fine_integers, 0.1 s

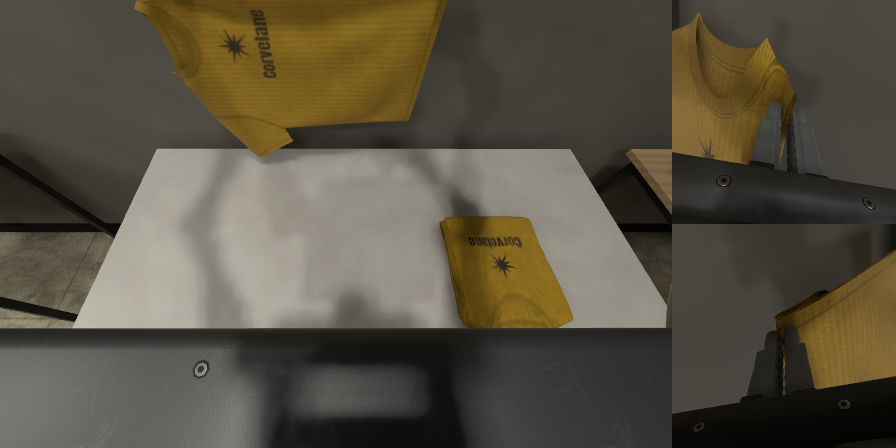R 823 -229 554, 74 0 -68, -68 0 -74, 5. L 823 403 553, 74 0 -68, 68 0 74, 7. Base. Head 0 60. Camera 118 0 773, 50 0 -87, 0 -100 0
82343,-22934,55375,-17310,17306,-7571,470,82337,40324,55340,17355,17310,7617,748,0,0,0,-7,10495

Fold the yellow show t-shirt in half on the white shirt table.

82628,-23023,55474,-17221,17221,-7672,646,82693,40289,55444,17277,17205,7712,674,9,0,3,-12,10494
